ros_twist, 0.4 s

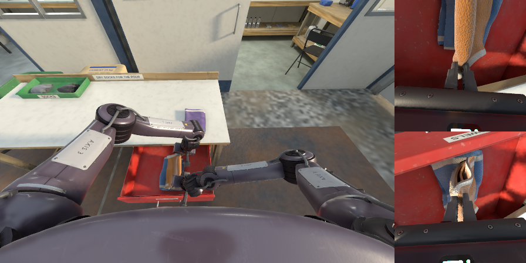R 325 98 792, 34 41 -85, -1 90 43, 8. L 475 101 792, 17 34 -92, -1 94 34, 8. Base. Head 0 54. Camera 129 0 1507, 58 0 -81, 0 -100 0

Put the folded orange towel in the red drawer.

right_twist: {linear: {x: 0.000, y: -0.017, z: -0.017}, angular: {x: -0.02, y: 0.00, z: 0.00}}
right_gripper: {position: 0.005}
left_twist: {linear: {x: 0.001, y: -0.019, z: -0.017}, angular: {x: 0.00, y: 0.00, z: 0.00}}
left_gripper: {position: 0.007}
cmd_vel: {linear: {x: 0.000, y: 0.000}, angular: {z: 0.000}}
head: {pan: 0.00, tilt: 0.00}
